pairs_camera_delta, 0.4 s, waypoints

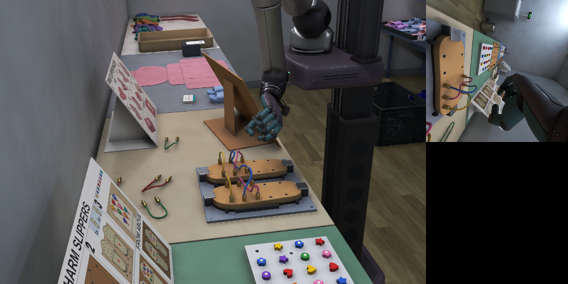R 108 -11 1230, -71 68 -21, 53 31 -79, 12, tips 17 28 106, 17 67 108, 6 43 74, -10 40 66, -22 39 59. Base. Camera 689, -4 -91 -42

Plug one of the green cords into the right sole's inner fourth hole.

position x=-1 y=+1 z=-1 rotation rx=+0.4 ry=-0.2 rz=-0.8 grip=+1 thumb thumb_x=+0 thumb_y=+0 thumb_z=+0 index index_x=+0 index_y=+0 index_z=+0 middle middle_x=+0 middle_y=+0 middle_z=+0 ring ring_x=+0 ring_y=+0 ring_z=+0 little little_x=+1 little_y=+0 little_z=+0 | base forward=+28 left=+33 turn_left=+0.0
